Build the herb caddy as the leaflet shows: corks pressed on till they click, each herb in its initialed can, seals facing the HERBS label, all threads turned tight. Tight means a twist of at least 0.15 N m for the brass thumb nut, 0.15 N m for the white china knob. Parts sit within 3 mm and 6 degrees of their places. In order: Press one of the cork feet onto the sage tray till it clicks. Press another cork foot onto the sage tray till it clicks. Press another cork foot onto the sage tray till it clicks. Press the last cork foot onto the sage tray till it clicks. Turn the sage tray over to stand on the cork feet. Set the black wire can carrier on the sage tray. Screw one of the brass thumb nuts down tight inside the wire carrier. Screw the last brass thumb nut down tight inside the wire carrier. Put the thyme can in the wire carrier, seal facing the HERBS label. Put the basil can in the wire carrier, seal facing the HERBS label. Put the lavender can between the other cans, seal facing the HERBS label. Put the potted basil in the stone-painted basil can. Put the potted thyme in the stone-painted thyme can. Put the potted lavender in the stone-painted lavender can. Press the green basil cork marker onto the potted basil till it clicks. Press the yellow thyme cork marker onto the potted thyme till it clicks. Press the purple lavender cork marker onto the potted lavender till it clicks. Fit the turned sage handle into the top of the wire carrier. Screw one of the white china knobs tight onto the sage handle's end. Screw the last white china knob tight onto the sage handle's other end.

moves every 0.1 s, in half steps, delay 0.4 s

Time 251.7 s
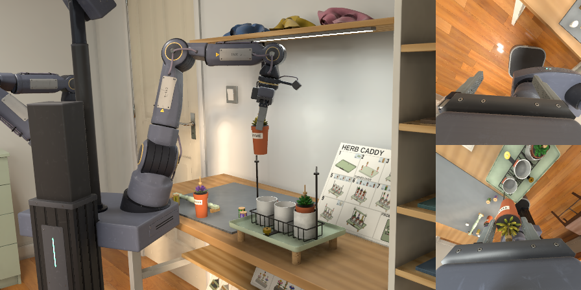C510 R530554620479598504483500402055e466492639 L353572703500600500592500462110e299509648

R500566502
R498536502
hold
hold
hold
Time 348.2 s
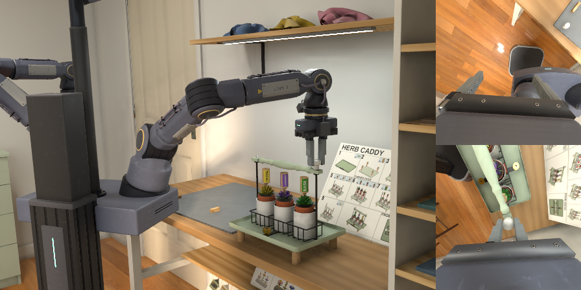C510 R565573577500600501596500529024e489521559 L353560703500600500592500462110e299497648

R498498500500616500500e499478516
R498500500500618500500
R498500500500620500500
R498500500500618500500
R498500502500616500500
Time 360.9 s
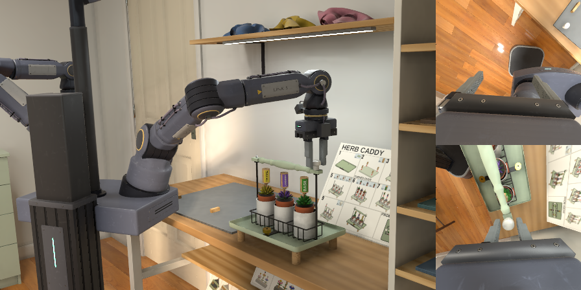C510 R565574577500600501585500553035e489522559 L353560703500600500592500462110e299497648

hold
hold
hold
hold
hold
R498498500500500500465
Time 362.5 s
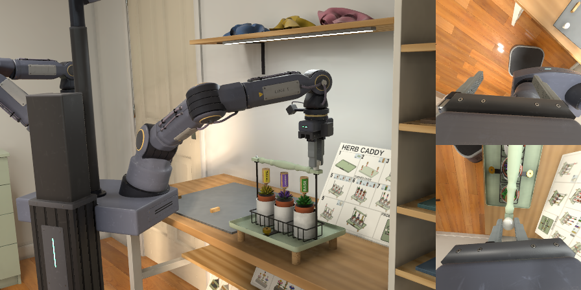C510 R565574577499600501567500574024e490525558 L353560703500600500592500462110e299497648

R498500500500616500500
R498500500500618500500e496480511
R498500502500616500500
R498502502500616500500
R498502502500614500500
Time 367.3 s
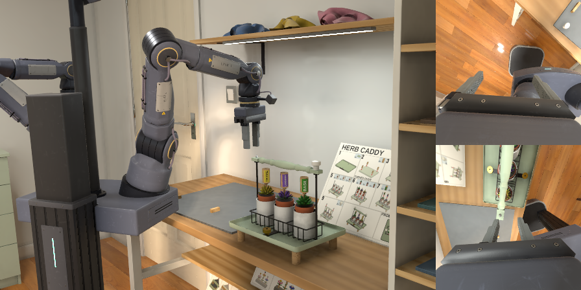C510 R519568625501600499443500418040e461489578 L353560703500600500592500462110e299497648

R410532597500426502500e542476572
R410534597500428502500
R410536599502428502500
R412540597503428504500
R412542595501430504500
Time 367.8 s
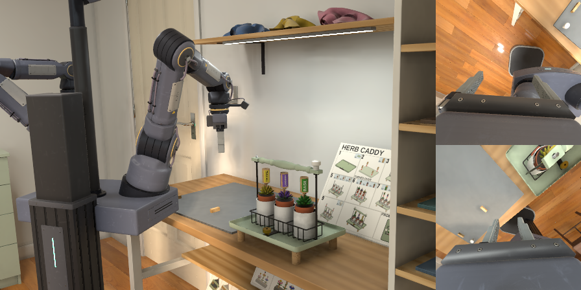C510 R495575651501600499507499400040e470488583 L353560703500600500592500462110e299497648

R414544595500434502500
R414548595502436502500
R417552592502440502500
R419558590502442502500
R421564588502448502500
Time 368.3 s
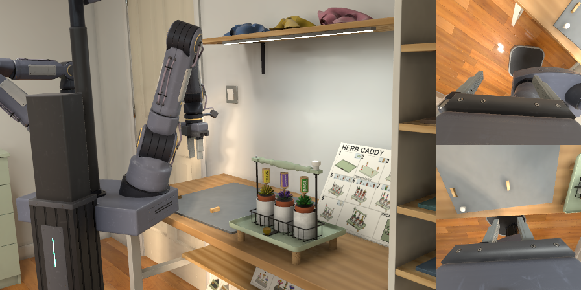C510 R471586676501600499568499427040e473480614 L353560703500600500592500462110e299497648

R424572585502454502500
R431582578502460502500
R444592566502470502500
R463590544502480502500
R483574523502490500500
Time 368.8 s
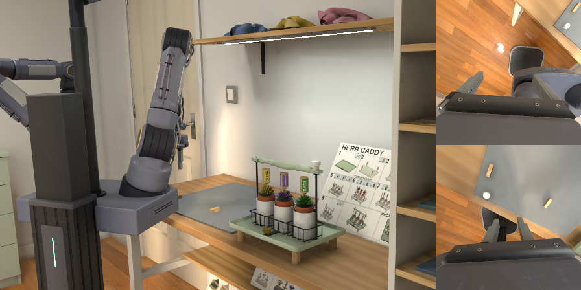C510 R448601700501600499597499474040e463483652 L353560704500600500592500462110e299497648

R497548509
R500522502
R502504500
hold
hold
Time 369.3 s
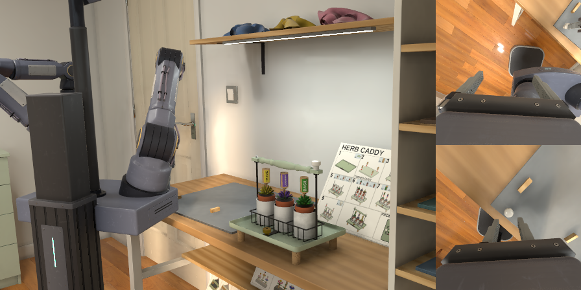C510 R435623714500600499600500499040e453498678 L353560704500600500592500462110e299497648

hold
hold
R504500497
hold
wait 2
R502518498
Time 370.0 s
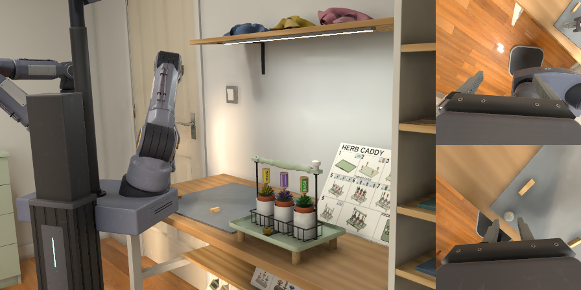C510 R435626715500600500600500499040e452500680 L353560704500600500592500462110e299497648

R502538498502500502500
R502546498
R501540496
R502522498
R502506498
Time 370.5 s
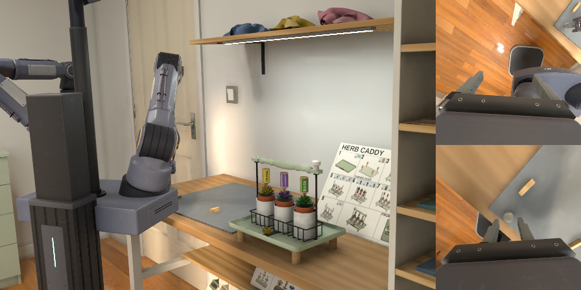C510 R436629715500600500600500499040e452501681 L353560704500600500592500462110e299497648

hold
hold
R500498498500498500460
hold
R500498498500500500500
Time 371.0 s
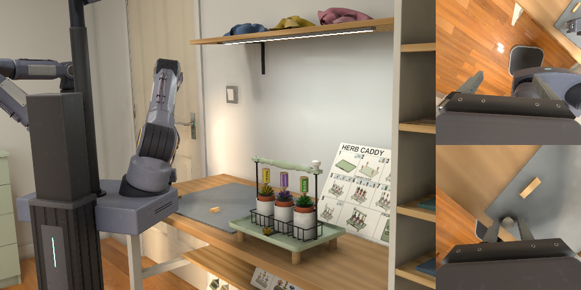C510 R436637714500600500600500499040e450506686 L353560704500600500592500462110e299497648

hold
hold
hold
R502494498
R502472498
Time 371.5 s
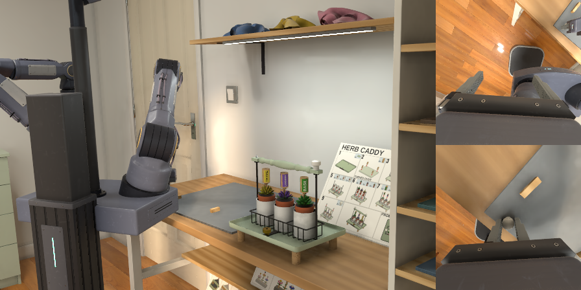C510 R436636714500600500600500499025e450506686 L353560704500600500592500462110e299497648

R503446495
R510420488500498500500
R523402476500496500500
R538396461500492500500
R552402447498490500500
R563408437498486500500
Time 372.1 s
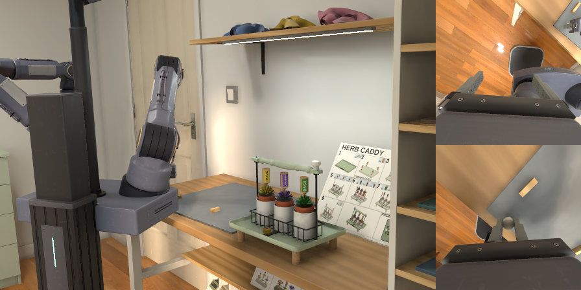C510 R436631714500600500600500499024e452502683 L353560704500600500592500462110e299497648

R566418431500484500500
R572424428500482498500
R575430423498482498500
R579434421498480500500
R579440421498480500500
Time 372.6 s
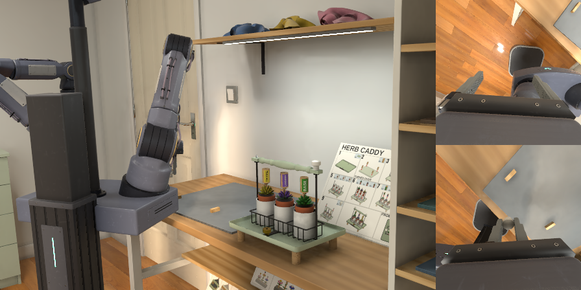C510 R447604704499600500600501508024e465485656 L353560704500600500592500462110e299497648

R582442418500480498500
R582446418500480498500
R584446418498478498500
R582450418498478498500
R586452415498478498500
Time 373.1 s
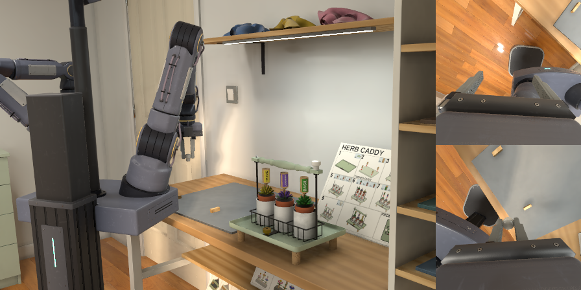C510 R467585684499600501597501525024e474480620 L353560704500600500592500462110e299497648

R586456415498480500500
R588458415498482500500e479520443
R589460413500482498500
R588466415500482498500
R588468415498484498500
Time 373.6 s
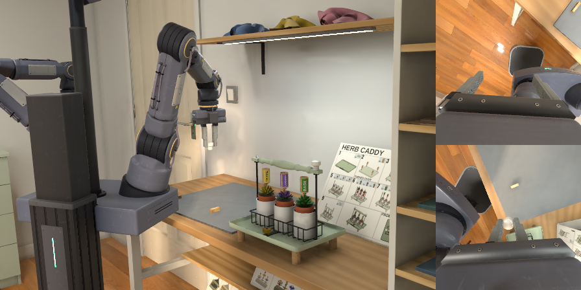C510 R490571661500600501590500544024e469484591 L353560703500600500592500462110e299497648

R588474415498486498500
R581482422498488498500
R556502447
R534520470498496498500
R514516488
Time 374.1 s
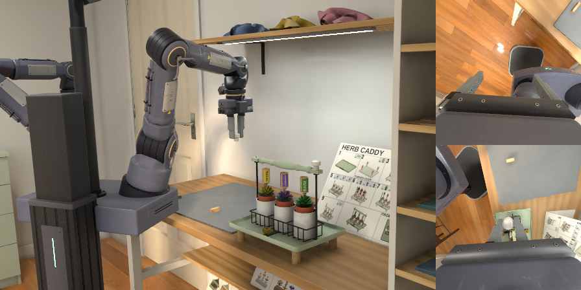C510 R513561639499600501581500558024e464489579 L353560703500600500592500462110e299497648

R505506495
hold
hold
hold
hold
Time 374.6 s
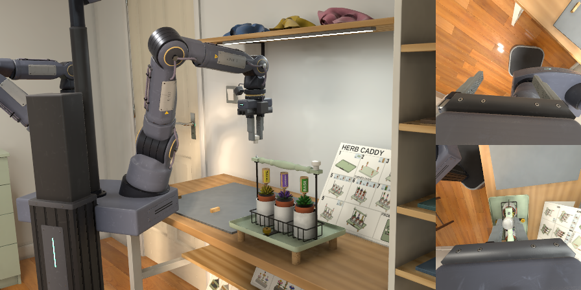C510 R526562626499600500577500564024e464488581 L353560703500600500592500462110e299497648

R498500502
R499500504
hold
hold
hold
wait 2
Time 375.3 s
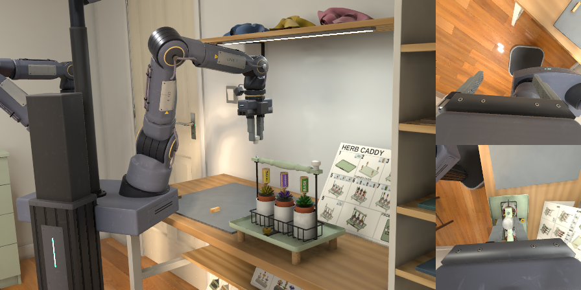C510 R526562626500600500577500564024e464488581 L353560703500600500592500462110e299497648

hold
R500510498
R500522498
R500526498
R500526498
R500526500
R500522500
R500520500
R500516500
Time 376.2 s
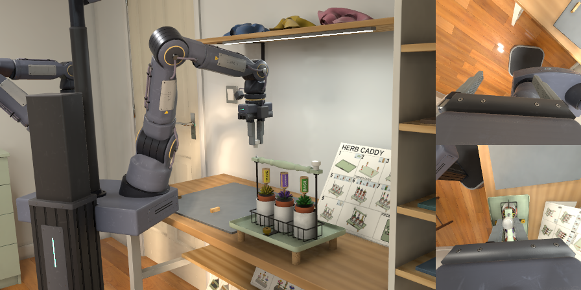C510 R526566626500600500577500564024e465488582 L353560703500600500592500462110e299497648

R500512500
R500510500
R500506500
hold
hold
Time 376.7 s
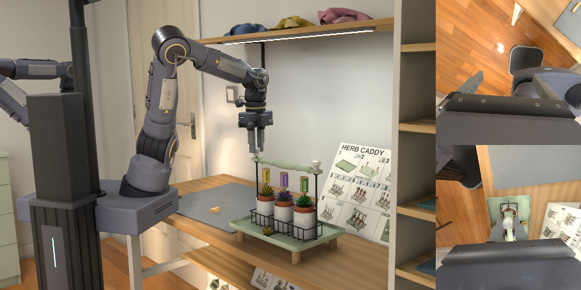C510 R526572626500600500577500563024e466487584 L353560703500600500592500462110e299497648

R500506500500524500500
R498506500500552500500
R498506500500582500500
R498506500500606500500
R498506500500614500500
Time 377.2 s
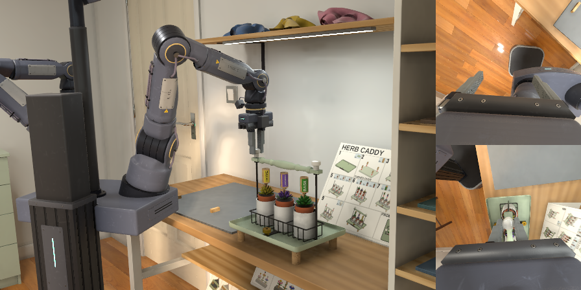C510 R526573626500600500579500562024e466486585 L353560703500600500592500462110e299497648

R500506500500618500500
R500506502500620500500
R500506502500620500500
R500506502500618500500
R500506502500620500500
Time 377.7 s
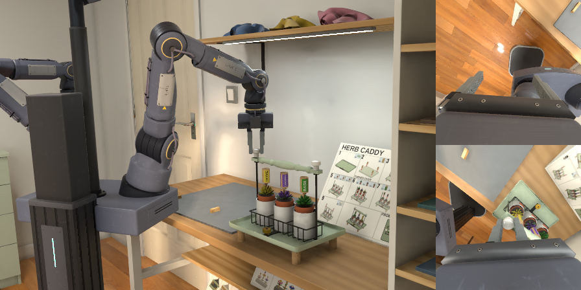C510 R526573626500600500598500480024e464483590 L353560703500600500592500462110e299497648

R500506502500618500500
R502506502500618500500
R502506500500620500500
R502506500500618500500
R502506500500616500500
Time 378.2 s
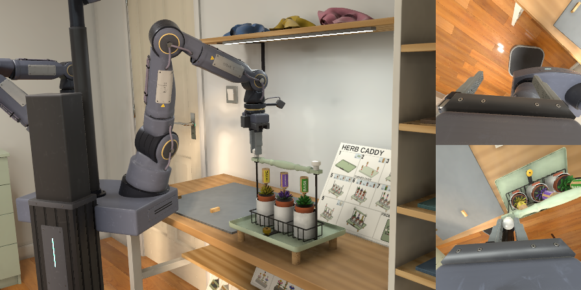C510 R526573626500600500525500403024e462481596 L353560703500600500592500462110e299497648

R502506500500620500500
R502506500500618500500
R502506500500618500500
R502506500500618500500
R502506500500618500500
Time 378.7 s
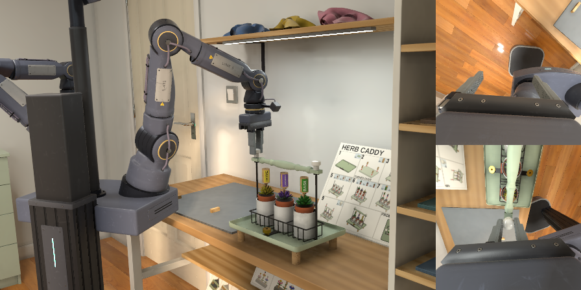C510 R526573626500600500425500433024e461480599 L353560703500600500592500462110e299497648

R502506498500618500500
R500506498500614500500
R500506498500592500500
R500506498500568500500
R500506498500538500500
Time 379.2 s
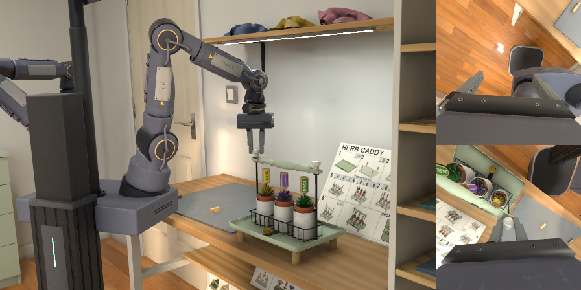C510 R526573626500600500407500537024e461479602 L353560703500600500592500462110e299497648

hold
hold
R500506500500500502511
hold
R500506498500500500500
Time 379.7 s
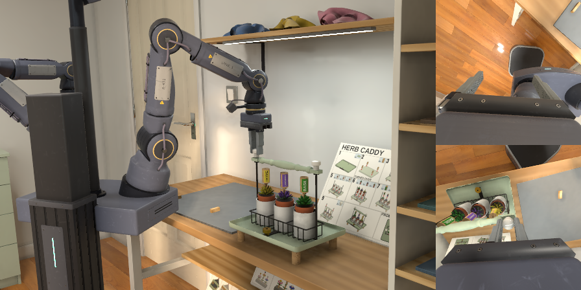C510 R526573626500600500447500585024e461479603 L353560703500600500592500462110e299497648

hold
R500504500
hold
R498498500500496500500
R500498500500476500500
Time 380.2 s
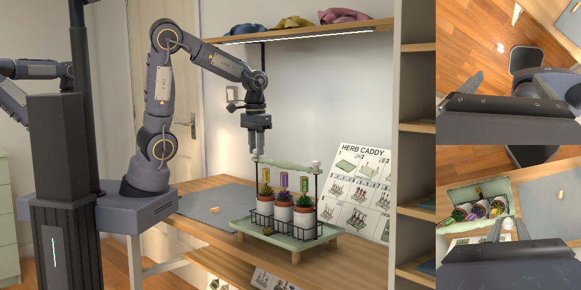C510 R526574626500600499447500585035e461479603 L353560703500600500592500462110e299497648

R500498500500450500500
R500498500500420500500e502504488
R500498498500398500500
R500498498500386500500
R500498500500386500500
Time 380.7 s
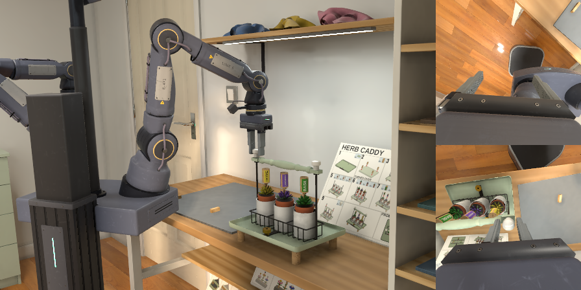C510 R526574626500600499437500578035e461479603 L353560703500600500592500462110e299497648

R498498500500384500500
R498498500500386500500
R500498500500384500500
R500500500500384500500
R500500500500384500500
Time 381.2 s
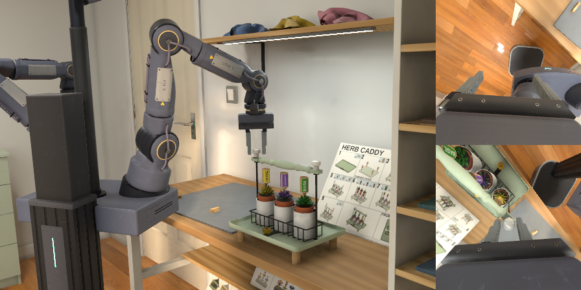C510 R526573626500600500400500491035e461480601 L353560703500600500592500462110e299497648

R500500500500386500500
R500498498500384500500
R500498498500386500500
R500500500500386500500
R500500500498388500500e507506483
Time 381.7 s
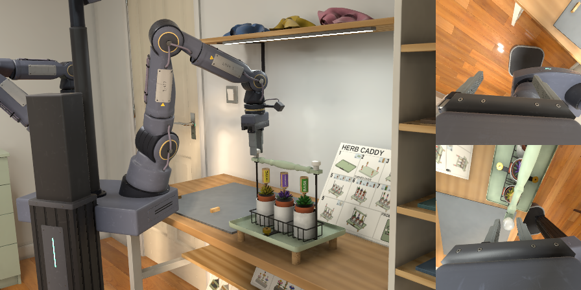C510 R526573626501600500462500407035e461480598 L353560703500600500592500462110e299497648

R500500500498384500500
R498500500500384500500
R500500500500384500500
R500498500500384500500
R500498500500388500500
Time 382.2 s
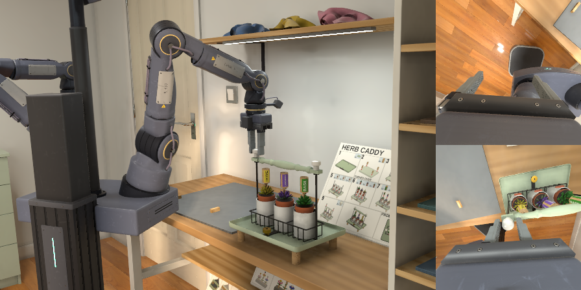C510 R526573626500600500564500423035e463482594 L353560703500600500592500462110e299497648

R498500500500386500500e509516468
R500500500500384500500
R500500498500386500500
R500498500500384500500
R498500500500388500500
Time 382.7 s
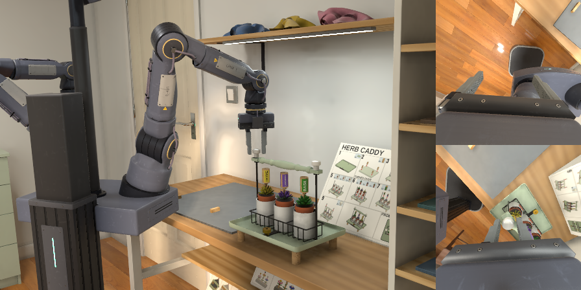C510 R526573626500600500598500521035e464484589 L353560703500600500592500462110e299497648

R500500500500410500500
R500500500500434500500e513524470
R500498500500464500500
hold
hold
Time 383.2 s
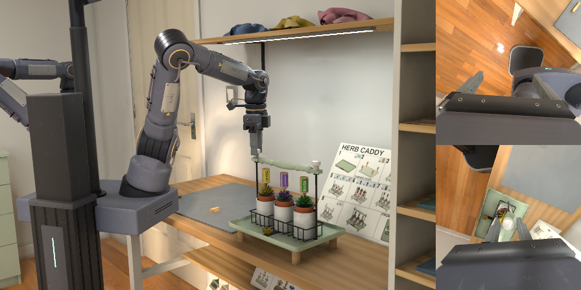C510 R526573626499600500531500595035e468490580 L353560703500600500592500462110e299497648

hold
R500500500500500500465
hold
hold
hold
hold
